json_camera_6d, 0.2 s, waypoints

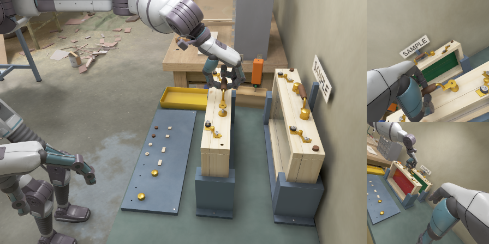R -253 134 564, 33 67 67, 88 -48 4, 119, tips 21 -14 152, 30 130 154, 6 130 155. L 132 -109 921, 7 78 62, -99 -1 12, 4, tips 25 -40 133, 28 -72 135, 9 -56 79. Base. Camera 783, -6 -78 -62
{"right": {"position": [-0.253, 0.134, 0.564], "rotation": [-0.349, -0.569, 0.745, 0.876, -0.480, 0.044], "gripper": 0.119, "thumb": [0.021, -0.014, 0.152], "index": [0.030, 0.130, 0.154], "middle": [0.006, 0.130, 0.155]}, "left": {"position": [0.132, -0.109, 0.921], "rotation": [-0.094, 0.626, -0.774, -0.993, -0.006, 0.116], "gripper": 0.004, "thumb": [0.025, -0.040, 0.133], "index": [0.028, -0.072, 0.135], "middle": [0.009, -0.056, 0.079]}, "base": [0.000, 0.000, 0.000]}

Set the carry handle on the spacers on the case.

{"right": {"position": [-0.253, 0.134, 0.564], "rotation": [-0.349, -0.569, 0.745, 0.876, -0.480, 0.044], "gripper": 0.119, "thumb": [0.021, -0.014, 0.152], "index": [0.030, 0.130, 0.154], "middle": [0.006, 0.130, 0.155]}, "left": {"position": [0.133, -0.107, 0.923], "rotation": [-0.094, 0.631, -0.770, -0.993, -0.002, 0.119], "gripper": 0.000, "thumb": [0.027, -0.049, 0.130], "index": [0.029, -0.065, 0.131], "middle": [0.009, -0.056, 0.079]}, "base": [0.000, 0.000, 0.000]}
